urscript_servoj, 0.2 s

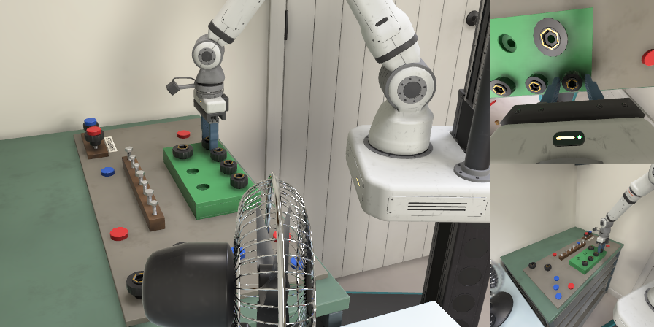R joints 1 27 117 0 35 -23, 523 -9 72, 1 0 -100, 37 -93 0, 48. Torso joints 463. Camera 423 1285 658, 1 -89 -45, -100 -1 1
servoj([0.0214, 0.4667, 2.0493, 0.0032, 0.6191, -0.4013])
rq_move(143)
set_torso([0.463])

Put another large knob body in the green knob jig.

servoj([0.0214, 0.4488, 2.0464, 0.0032, 0.6392, -0.4012])
rq_move(129)
